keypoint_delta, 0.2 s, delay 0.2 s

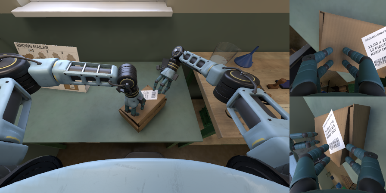R 83 487 351, -47 64 -61, 51 76 41, 39, tips 18 -28 131, 19 28 131, -19 28 131, -19 -28 131. L -40 483 232, 9 99 -8, 54 2 84, 22, tips 18 19 131, 19 -19 131, -19 -19 131, -19 19 132. Base. Head 0 57. Camera 609, 0 84 54, 100 0 0

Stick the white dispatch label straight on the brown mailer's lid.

R485487508507496490521500486t500500500i500500500m500500500r500500500 L500500500503500503498500496t500501500i500499501m500500500r500500500 B500500500 E500500
